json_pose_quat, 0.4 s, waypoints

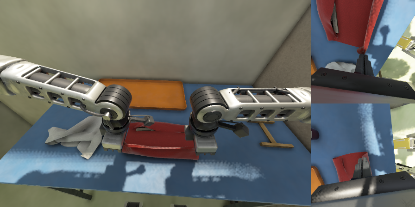R 301 -133 84, 2 -17 -98, -100 1 -2, 2. L 301 135 83, 2 17 -99, -100 2 -2, 2. Base. Camera 121 4 466, 70 3 -71, 4 -100 0
{"right": {"position": [0.301, -0.133, 0.084], "rotation": [0.055, 0.699, -0.710, 0.068], "gripper": 0.002}, "left": {"position": [0.301, 0.135, 0.083], "rotation": [0.067, -0.700, 0.709, 0.054], "gripper": 0.002}, "base": [0.000, 0.000, 0.000]}

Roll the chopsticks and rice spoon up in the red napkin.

{"right": {"position": [0.391, -0.134, 0.115], "rotation": [0.055, 0.698, -0.710, 0.069], "gripper": 0.000}, "left": {"position": [0.390, 0.133, 0.114], "rotation": [0.068, -0.700, 0.709, 0.053], "gripper": 0.000}}
